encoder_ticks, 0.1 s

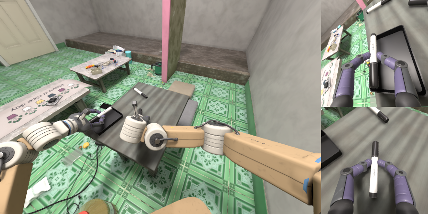R joints 76 2 -76 88 18 -96 155, 604 -50 437, 73 -16 -66, -21 -98 0, 11, tips 0 -14 146, 0 14 146. L joints 56 10 -7 87 -54 -44 91, 671 133 454, 69 -50 -52, -72 -50 -48, 11, tips 0 12 146, 0 -16 146. Torso joints 25. Camera 218 -26 884, 67 -24 -70, -33 -94 0
2907,2071,1187,3046,2253,961,3815,11,0,-14,146,0,14,146,2687,2157,1973,3033,1432,1549,3083,11,0,12,146,0,-16,146,25

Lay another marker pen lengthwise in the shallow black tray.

2905,2072,1185,3045,2255,964,3816,10,0,-15,146,0,15,146,2675,2159,1966,3025,1458,1560,3058,0,0,4,143,0,-3,141,25
